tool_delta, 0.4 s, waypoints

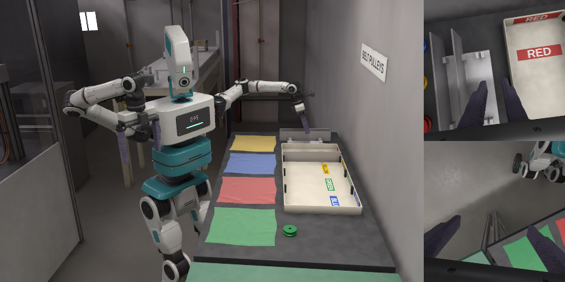R -279 527 1286, 0 100 0, 72 0 70, 128. L 495 743 2041, 30 95 -5, -15 -1 -99, 28. Base. Camera 844, -2 36 93, 100 5 0

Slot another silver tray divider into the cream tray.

R500499500 L501439500501500500500 B500500500
